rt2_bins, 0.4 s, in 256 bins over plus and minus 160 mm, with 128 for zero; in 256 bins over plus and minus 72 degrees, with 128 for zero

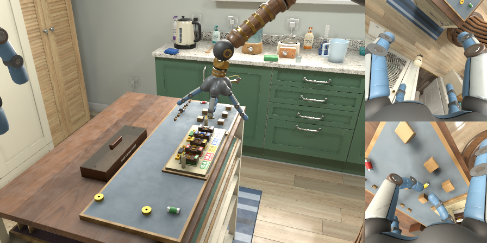R 597 -430 44, 13 3 -99, -25 97 0, 24, tips 0 -22 163, 144 0 159, 0 22 163, -147 0 157. L 522 552 511, 0 0 -100, 0 -100 0, 195, tips 0 110 179, 110 0 179, 0 -110 179, -110 0 179. Base. Camera 92 719 664, 44 -77 -46, -87 -48 -2

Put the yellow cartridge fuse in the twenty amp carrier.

0 128 126 124 128 128 128 224 128 128 128 128 128 128 128 128 128 128 128 128 128 128 128 128 128 128 0 128 128 128 128 128 128 128 128 128 128 128 128 128 128 128
